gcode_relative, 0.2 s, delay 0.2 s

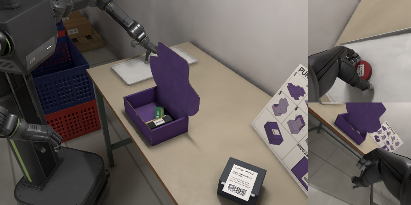R 359 -360 149, 7 5 -100, 76 64 9, 26, tips 13 20 104, 18 59 106, 4 58 105, -11 59 102, -23 61 92. L 456 467 21, 2 0 -100, -100 -8 -2, 71, tips 13 2 105, 18 -81 105, 3 -81 105, -11 -82 102, -24 -82 89. Base. Camera 882 -871 802, -25 76 -60, 96 29 -3

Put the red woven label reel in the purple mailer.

T1 G91 G1 X0.0 Y0.0 Z0.0 A0.0 B0.0 C0.0 S26.0
T2 G91 G1 X-0.4 Y-0.5 Z0.2 A0.0 B0.0 C0.0 S70.8
